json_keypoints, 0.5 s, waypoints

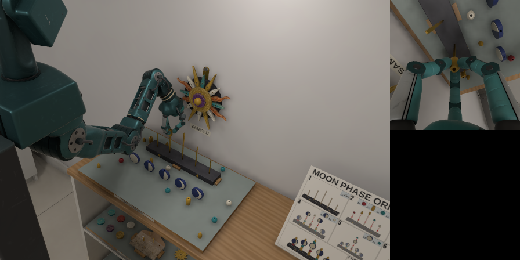R 617 31 163, 0 0 -100, -51 86 0, 11, tips 0 -15 151, 12 7 152, -12 7 152. Base. Camera -302 -552 952, 72 37 -58, 50 -86 8
{"arm": {"points": [616.4, 30.8, 283.2, 624.5, 17.6, 163.1, 608.5, 44.6, 163.2], "thumb": [0.0, -15.2, 151.4], "index": [11.6, 6.7, 151.7], "middle": [-11.6, 6.7, 151.6]}, "base": [0.0, 0.0, 0.000]}

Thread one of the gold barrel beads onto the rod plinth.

{"arm": {"points": [616.0, 30.5, 200.9, 621.2, 22.0, 80.9, 610.8, 39.5, 80.9], "thumb": [0.0, -4.1, 145.3], "index": [1.6, -3.3, 144.6], "middle": [-1.6, -2.3, 144.6]}}
